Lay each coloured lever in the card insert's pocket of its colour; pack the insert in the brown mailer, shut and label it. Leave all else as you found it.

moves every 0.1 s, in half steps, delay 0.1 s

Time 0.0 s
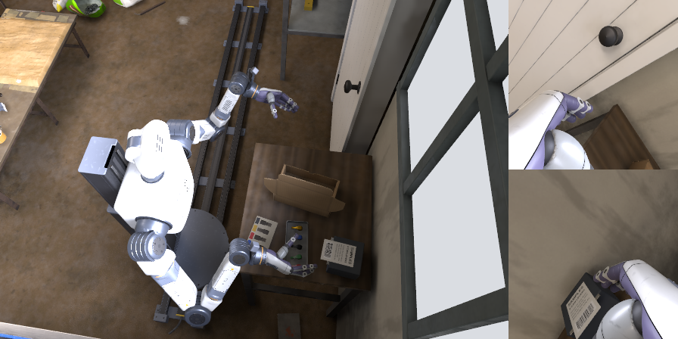C562 R529824343585515551549516414096t515488623i521606624m504606625r487607622l472604602e434875304 L518818485554521419425468442096t515512623i521394624m504394625r487393622l472396602e435874504

hold
Rm500498500
Ri498500500m500481499r500489501l500498501
Ri496500500m500456485r500458494l502476507
Ri495500500m502446462r502437467l506446496
Rm502460457r503451448l507440468
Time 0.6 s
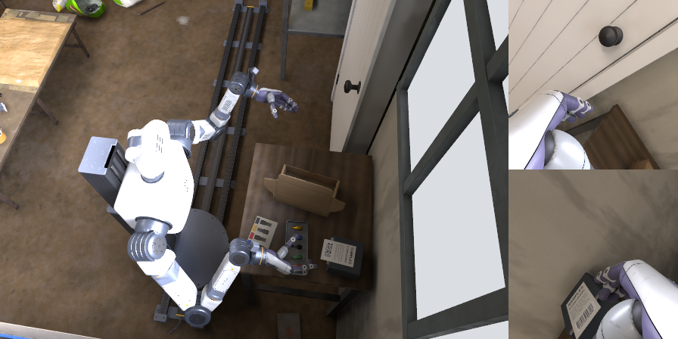C562 R529824343585515551549516414080t515488623i517606624m504560608r488561612l474575609e434875304 L518818485554521419425468442096t515512623i521394624m504394625r487393622l472396602e435874504

Ri498500500m502484470l505463455
Rl501490466
Rm500499494l500500486
Rt500501500i500499500m500500496r500500495l500501494
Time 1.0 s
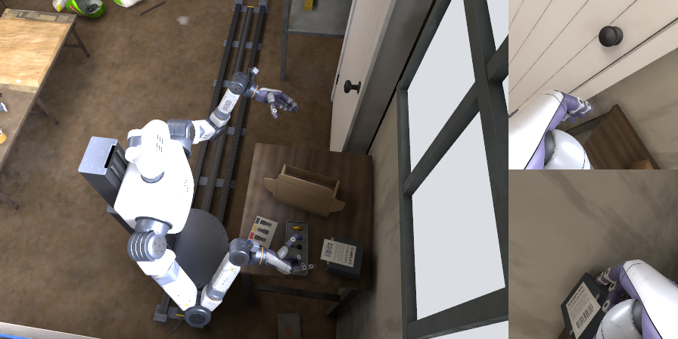C562 R529824343585515551549516414072t515488623i515605624m506544578r490540571l478538563e434875304 L518818485554521419425468442096t515512623i521394624m504394625r487393622l472396602e435874504

R500498500t500512501i500489501m500500497
R500494500t500515501i500487501
R500494500t500514501i500485501
R500496500t500513500i500486500
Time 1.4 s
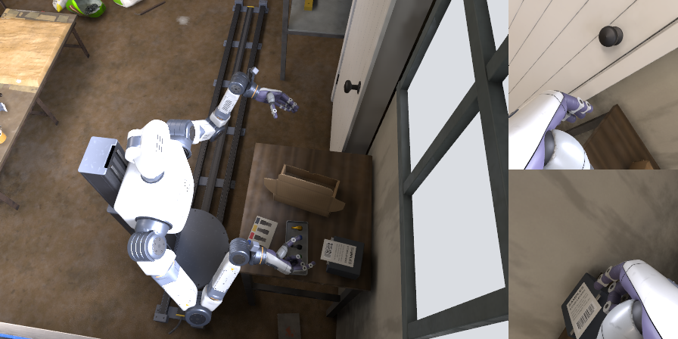C562 R529823343585515551549516414050t515502624i515591625m506544575r490540566l479539560e434875304 L518818485554521419425468442096t515512623i521394624m504394625r487393622l472396602e435874504

Rt500513500i500487500
Rt500513500i500488500
Rt500511500i500488500
Rt500509500i500488500
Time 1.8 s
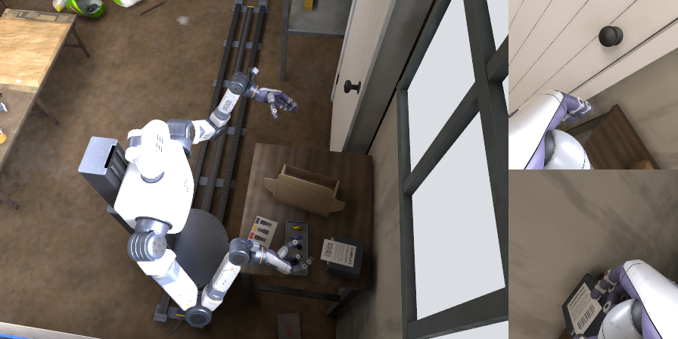C562 R529823343585515551549516414027t515518625i515574625m506544575r490540566l479539560e435874304 L518818485554521419425468442096t515512623i521394624m504394625r487393622l472396602e435874504

Rt500509500i500493500
Rt500509500i500495500
Rt500504499i500494499m500500499
R500498500t500501500i500498500m500500499
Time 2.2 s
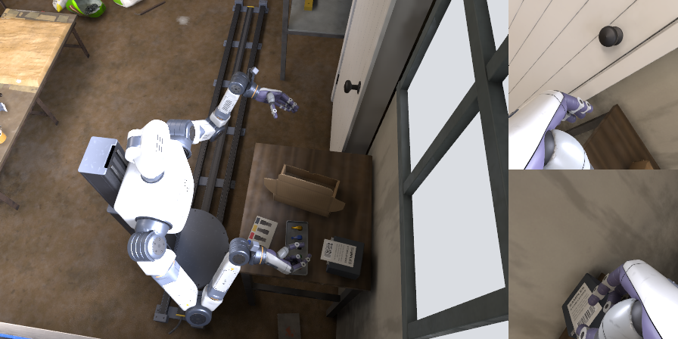C562 R529823343585515551549516414012t515528624i516565625m506544574r490540566l479539560e435874304 L518818485554521419425468442096t515512623i521394624m504394625r487393622l472396602e435874504

R500494500t501508498i501492498r500501499l500500499e500494500 L500494500e500494500
R500486500t500501500i499501500m500500501r500501500e500486500 L500486500e500486500
R500476500t500507498i500493498m500500499r500500499e498476499 L500476500e500476500
R500468500t499497501i499503501m500500501r500500501e498468499 L500468500e498468499
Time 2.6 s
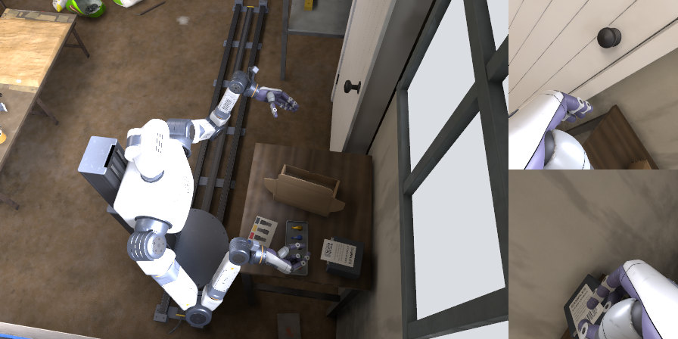C562 R529820343585515551549516414006t516531623i516562624m506544574r490540566l478539559e435872304 L518815485554521419425468442096t515512623i521394624m504394625r487393622l472396602e435871504

R500462500t500504499i501497499m500500499r500500499e498460499 L500460500e500460500
R500456500t499497501i499505501m500500501r500500501l500500501e503458500 L500454500e502456501
R500448500t500497501e509454502 L500448500e506452505
R500448500e507454501 L500448500e503452505
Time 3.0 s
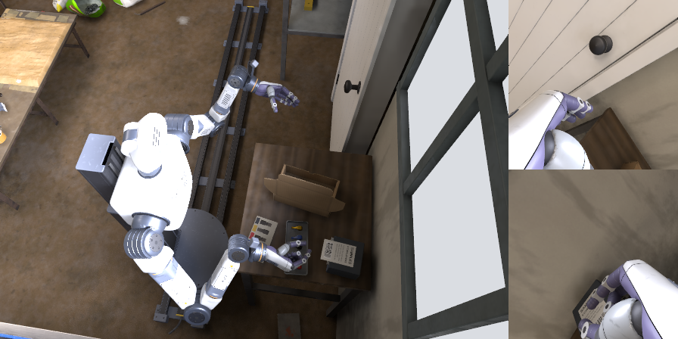C562 R529810343585515551549516414008t515530624i515563625m506544574r490540566l478539560e436863304 L518805485554521419425468442096t515512623i521394624m504394625r487393622l472396602e436862505

R500454500e503456500 L500454500e502454504
R500460500e498458499 L500460500e498460499
R500456500e500458500 L500458500e501458498
R500458500e497458500 L500458500e500458497
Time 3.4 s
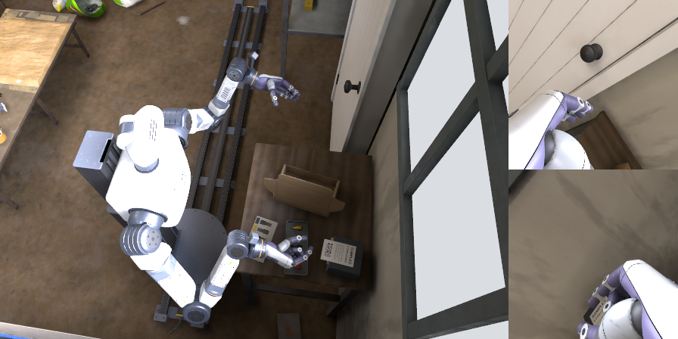C562 R529801343585515551549516414010t515529624i515564625m506544574r490540567l478539560e436853304 L518795485554521419425468442096t515512623i521394624m504394625r487393622l472396602e436853505

R500458500e497458500 L500458500e498458499
R500458500e500456500 L500456500e500456500
R500458500e498458499 L500458500e500458500
R500456500e500458500 L500456500e500456500
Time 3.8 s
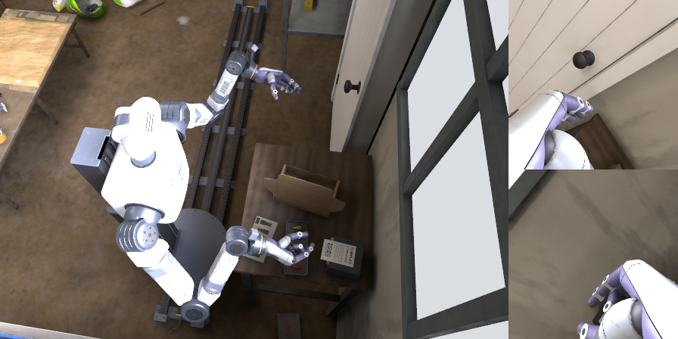C562 R529792343585515551549516414010t515529624i515564625m506544574r490540567l478539560e436844304 L518786485554521419425468442096t515512623i521394624m504394625r487393622l472396602e436843505

R500458500e497458500 L500458500e498458499
R500458500e500456500 L500456500e500456500
R500458500e498458499 L500458500e498458499
R500456500e500456500 L500456500e500458500
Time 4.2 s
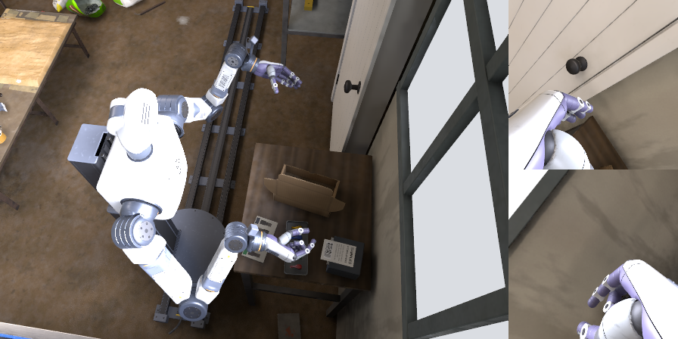C562 R529783343585515551549516414010t515529624i515564625m506544574r490540567l478539560e436835304 L518777485554521419425468442096t515512623i521394624m504394625r487393622l472396602e436834505

R500454500e500456500 L500456500e500456500
R500454500e502456501 L500454500e502454501
R500460500e497458500 L500460500e498458499
R500460500e497458500 L500460500e498460499
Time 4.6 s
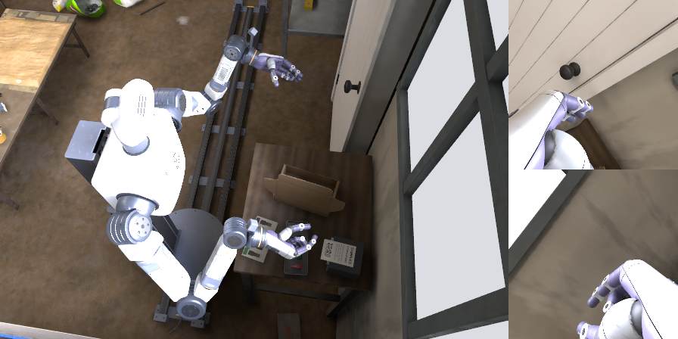C562 R529773343585515551549516414010t515529624i515564625m506544575r490540567l478539560e436826304 L518768485554521419425468442096t515512623i521394624m504394625r487393622l472396602e436825505

R500456500e500456500 L500456500e500456500
R500456500e500456500 L500456500e500456500
R500456500e498456499 L500456500e500458500
R500456500e500456500 L500456500e500456500
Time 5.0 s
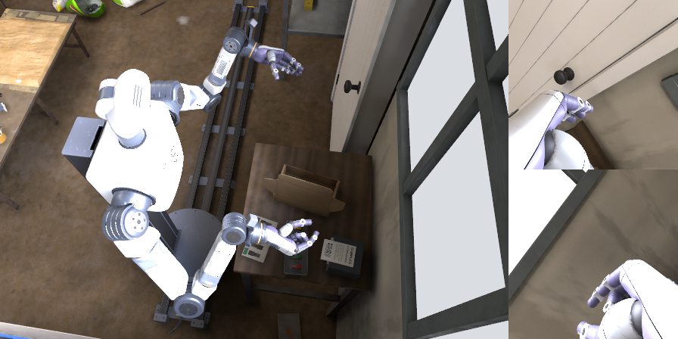C562 R529764343585515551549516414010t515529624i515564625m506544575r490540567l478539560e436816304 L518759485554521419425468442096t515512623i521394624m504394625r487393622l472396602e436816505

R500456500e500456500 L500456500e500456500
R500458500e500458500 L500458500e500458500
R500460500e500458500 L500458500e500460500
R500462500e496460499 L500462500e497462497
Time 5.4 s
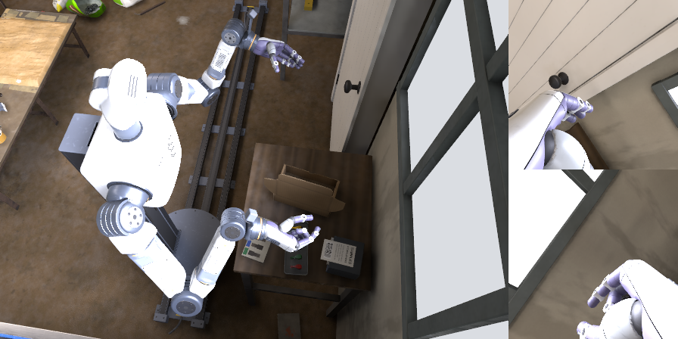C562 R529755343585515551549516414010t515529624i515564625m506544575r490540567l478539560e436807304 L518749485554521419425468442096t515512623i521394624m504394625r487393622l472396602e436807505

R500470500e490462499 L500470500e492466491
R500478500e490472499 L500478500e494476492
R500488500e496486499 L498488499e497486497
L500496500
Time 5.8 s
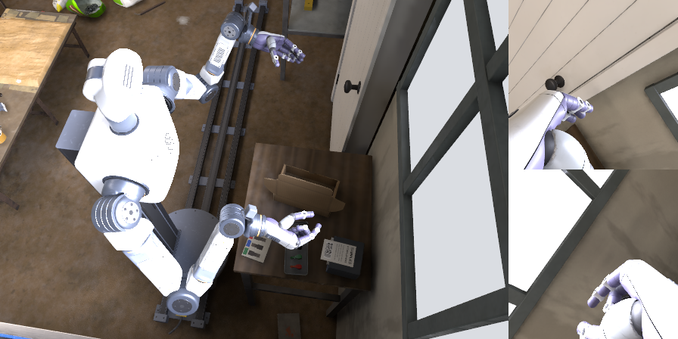C562 R529750343585515551549516414010t515529624i515564625m506544575r490540567l478539560e434801304 L518745485554521419425468442096t515512623i521394624m504394625r487393622l472396602e435801504

hold
R500498500
hold
hold
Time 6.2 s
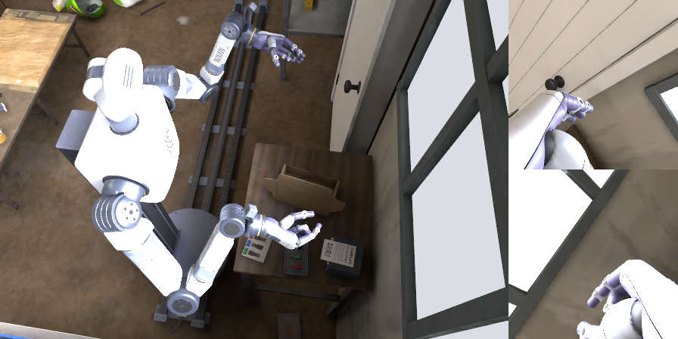C562 R529750343585515551549516414010t515529624i515564625m506544575r490540567l478539560e435801304 L518745486554521419425468442096t515512623i521394624m504394625r487393622l472396602e435801504

hold
R503502500499500502500
R506506500495498503500
R507512501490498505500e502500501
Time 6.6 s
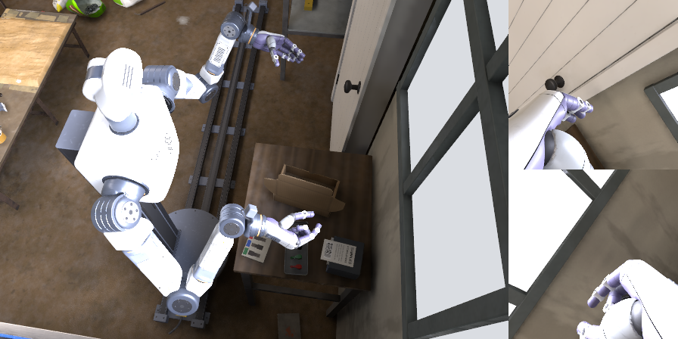C562 R530751343584517551549515414010t515529624i515564625m506544575r490540567l478539560e435801304 L518745486554521419425468442096t515512623i521394624m504394625r487393622l472396602e435801504

R508518499488496508500e502502507
R511526499482494511500e502502507
R515532498477492514500e505500504
R517536496474490517500e505500504
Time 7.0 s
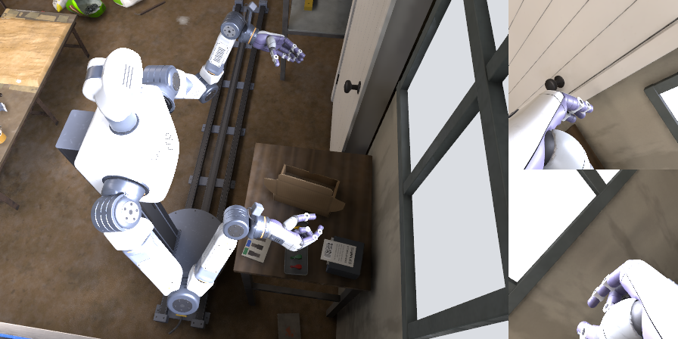C562 R532757343580529552552508415010t515529624i515564625m506544575r490540567l478539560e435802305 L518745486554521419425468442096t515512623i521394624m504394625r487393622l472396602e435801504

R517542496473488519500e505498504
R518548497469486521500e505500504
R517554496465482522500e506500505
R515556498463480524500e508500507
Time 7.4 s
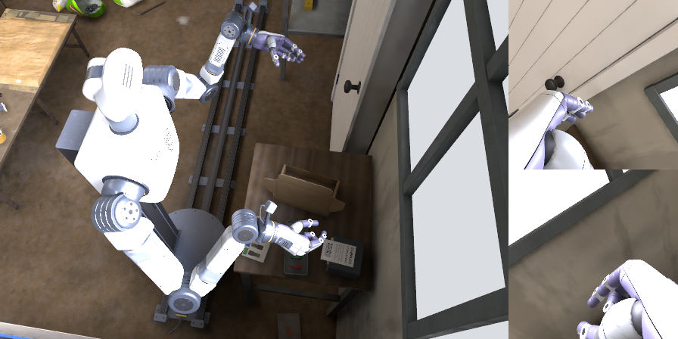C562 R535768342569552550560498420010t515529624i515564625m506544575r490540567l478539560e436801306 L518745485554521419425468442096t515512623i521394624m504394625r487393622l472396602e435801504

R514560496462476525500e508500507
R512564495461472527500e508500507
R508568494461468527500e508500507
R505568494461462527500e508500507
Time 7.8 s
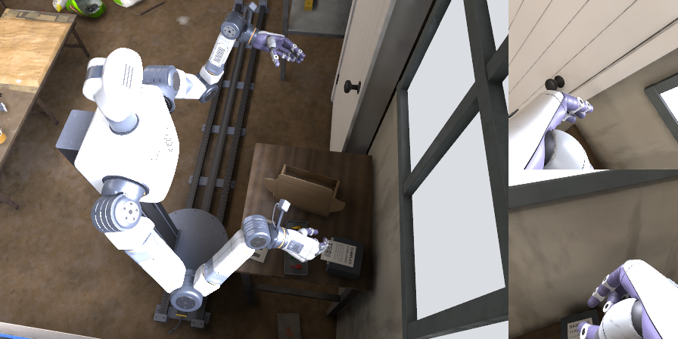C562 R537782341547577544576490436010t515529624i515564625m506544575r490540567l478539560e438801307 L518745485554521419425468442096t515512623i521394624m504394625r487393622l472396602e435801504

R504568493461458527500e508498507
R499568492462454525500e509498508
R495566493463452524500e509500508
R492566493466448524500e509500508
